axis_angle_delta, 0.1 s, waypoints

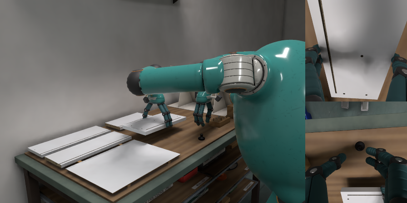R 332 14 95, 0 0 -100, -10 99 0, 40, tips 0 -29 145, 12 28 146, -12 28 146. L 526 123 79, -2 1 -100, 100 10 -2, 126, tips 0 79 143, 12 -75 145, -12 -76 146. Base. Camera -390 983 480, 72 -66 -24, -68 -73 -3

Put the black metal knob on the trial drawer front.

right position: 0.0 -0.1 0.0; rotation: 0.98 -0.18 -0.03 0.1; gripper: 3.9; thumb: 0.0 0.0 0.0; index: 0.0 0.0 0.0; middle: 0.0 0.0 0.0
left position: 0.1 -0.1 0.1; rotation: 0.98 -0.22 -0.03 0.1; gripper: 12.3; thumb: 0.0 -1.3 0.5; index: 0.0 1.0 0.4; middle: 0.0 1.2 0.4
base: 0.2 0.6 0.3
